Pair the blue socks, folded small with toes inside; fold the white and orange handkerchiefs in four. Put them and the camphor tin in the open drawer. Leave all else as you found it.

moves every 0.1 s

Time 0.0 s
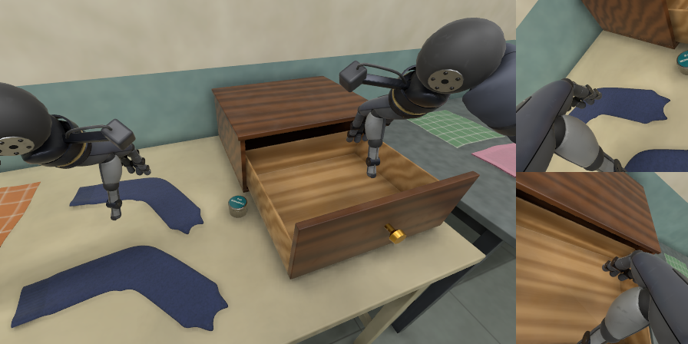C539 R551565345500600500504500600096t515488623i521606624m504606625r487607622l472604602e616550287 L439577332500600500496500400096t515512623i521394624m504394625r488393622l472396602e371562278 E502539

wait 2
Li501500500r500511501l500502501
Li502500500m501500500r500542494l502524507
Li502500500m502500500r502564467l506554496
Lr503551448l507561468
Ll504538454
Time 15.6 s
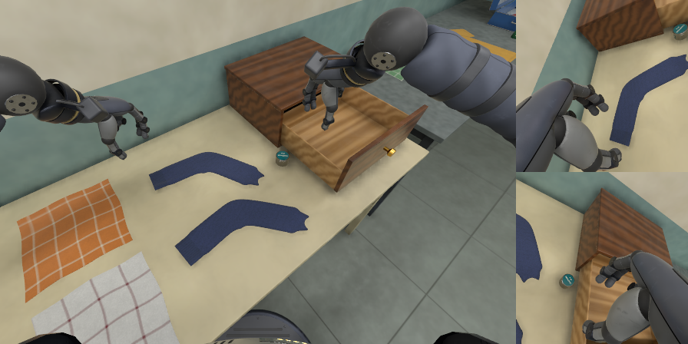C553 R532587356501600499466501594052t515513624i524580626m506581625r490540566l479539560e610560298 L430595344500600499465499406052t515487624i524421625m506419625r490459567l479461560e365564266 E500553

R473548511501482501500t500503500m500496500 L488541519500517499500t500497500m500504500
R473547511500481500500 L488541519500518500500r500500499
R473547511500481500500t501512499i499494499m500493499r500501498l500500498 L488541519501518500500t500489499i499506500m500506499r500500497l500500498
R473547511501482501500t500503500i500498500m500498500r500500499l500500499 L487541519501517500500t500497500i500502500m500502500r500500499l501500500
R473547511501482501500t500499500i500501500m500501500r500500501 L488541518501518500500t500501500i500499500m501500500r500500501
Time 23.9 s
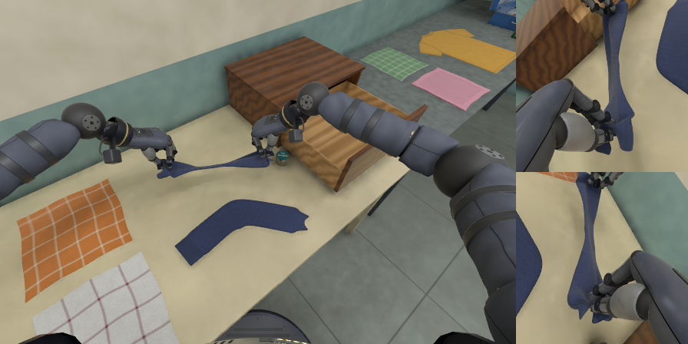C553 R507628365500600501404500527000t514540626i525549625m506552627r490542557l478541552e589578307 L437628354499600500417500444000t514462626i524449626m506447627r490458557l478459552e373577276 E500553

R529507481499492500500 L533507463500492499500
R524516479500494500500 L527515464499494499500
R518526473 L520525464
R513532468 L514531464
R511533464e520511479 L511533463
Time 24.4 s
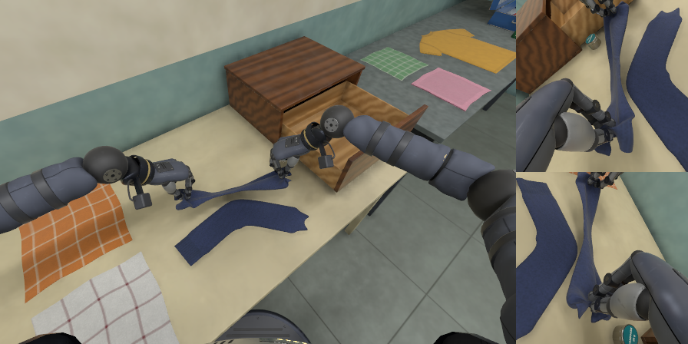C553 R519638351500600500402500519000t514540626i525549625m506552627r490542557l478541552e601583297 L450638334500600500422500437000t513462626i524450626m506447627r490458557l478459552e370579268 E500553

R510531464e519508480 L510532464
R509530466 L509530467
R508530470 L508529471
R507527477499499500500 L507527476500499500500
R506524481 L506525481
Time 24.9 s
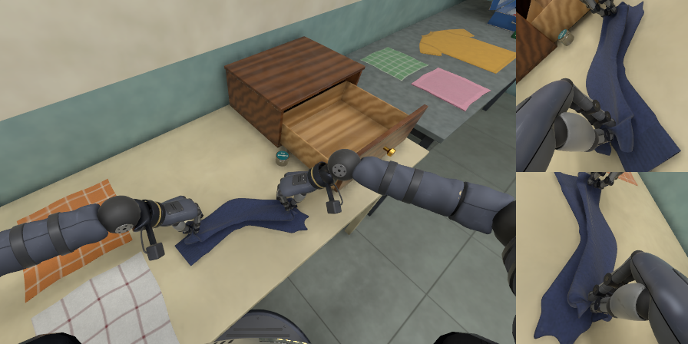C553 R523654334500600500402500518000t514540626i525549625m506552627r490542557l478541552e609588287 L454654317500600500423500437000t513462626i524450626m506447627r490458557l478459552e370585261 E500553

R505519486500500500500 L503519486
R505514491501501501500 L500513489501500500500t502488496i499504498
R505507495501500502500t501505498i500503500m500501498r500499502l501500502 L498506492501500499500t502496498i500497500m501499498r500500502l500500501
R506501497500500502500t501488500i501518502m500516499r500499504l501499504 L497501495502500498500t502512499i501483501m501484499l500500503
R506498499500500502500t501480499i500526501m500525499r500497505l501498506 L495499496502500498500t501523499i500474500m500479499r500500505l501503505
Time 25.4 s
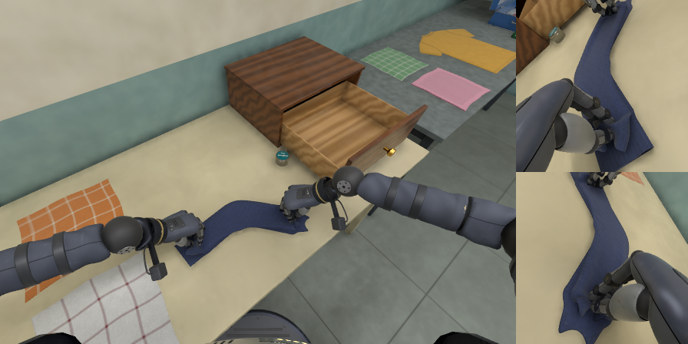C553 R526660330498600501402498518000t514539626i525553626m507556626r490542559l479541554e612590282 L454660311502600501423502436003t515462625i525445626m507443626r490458559l478459553e369587257 E500553

R506498499500500503500t501474498i501526499m500521499r500499506 L495498496501500498500t500524500i500480500m499481500r500501503l501502506
R506498499501500503500t500483498i498516498m500514499r500499505l500499504 L495498497501500498500i499485499m500486500r500501503
R505498499i499508499r500500502l500500502 L496499497r500500502l500500502
R503499499500500501500r500500501 L497499497501500499500r500500502l500500501
R502499499500500501500i500501500 L498499498501500499500r500500502
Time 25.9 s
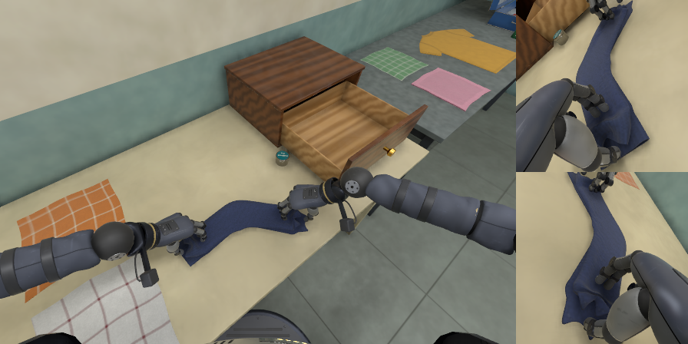C553 R528659329494600501402494518049t515515624i524579625m507579625r490540566l479539560e614590280 L452660310505600504423506437050t515486625i524421626m507421626r490459564l479461559e367583254 E500553

R502500500500500501500
Lr500501501
Lr500501501
hold
hold
R499501500 L500502500
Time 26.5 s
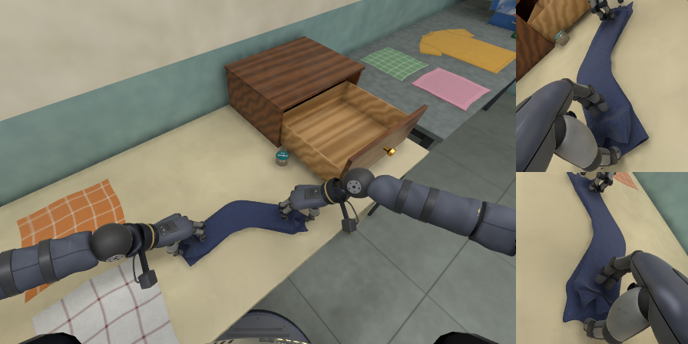C553 R529659329493600501402493518050t515514624i524579625m507579625r490540566l479539560e615590279 L452659309505600504423507437051t515486625i524420625m507420626r490460566l479461560e367583254 E500553

R500504500 L500504500
R500507500 L500507500
R499508500t500505500i500496500m500496500 L500508500t500495500i500504500m500505500
R499506499i500495500m500495500 L501506501i500505500m500506500
R499504500t500505500i500495500m500495500 L501505501i500505500m500506500
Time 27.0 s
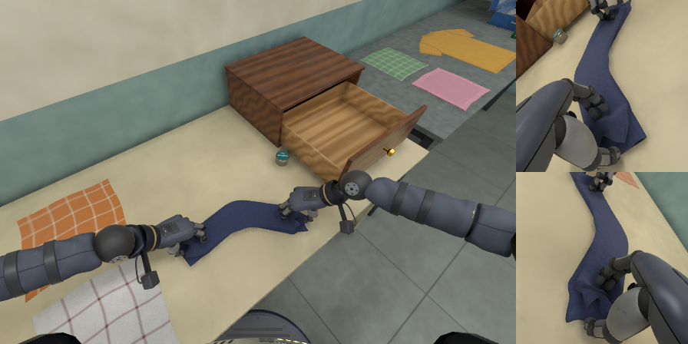C552 R528662329493600502402493518045t515516624i524576626m507576625r490540566l479539560e614591279 L452662310505600504423507437047t514486625i524423626m507424626r490460566l479461560e368585255 E500553

R498504500t500504500i500495500m500495500 L501505502t501495500i500505500m500506500
R497504501i500495500m500495500 L501505502i500506500m500506500
R497504501t501505500i500494500m500495500 L502505503i500506500m500506500
R497504500i500494500m500495500 Lt501494500i500506500m500506500
R497504500i500494500m500495500 L502505502t501493500i500506500m500506500
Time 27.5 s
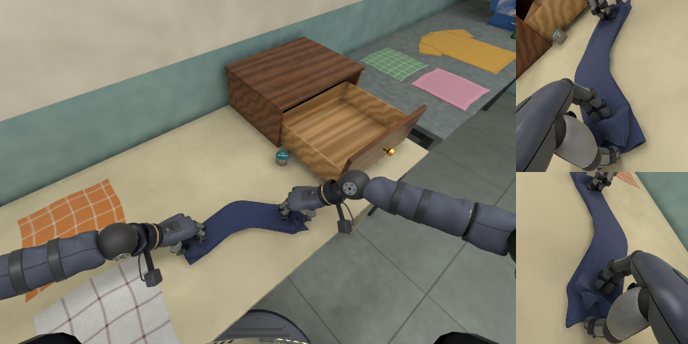C552 R527662330493600502402493519038t515517624i524570626m507570625r490540566l479539560e613591280 L453662311505600504423506437038t514485625i524431626m507432626r490460566l479461560e369586256 E500553

R497504500t500506500i500494500m500495500 L502505502i500506500m500507500
R498504500i500494500m500495500 L501505503t501492499i500506499m500507499
R498504500t500506500i500493500m500495500 L501505503t502492499i500506499m500507499
R498504500t500506500i500493500m500495500 L501505502t501492500i500506500m500507499
R499504500t500506500i500492499m500495500 L501504502t501494500
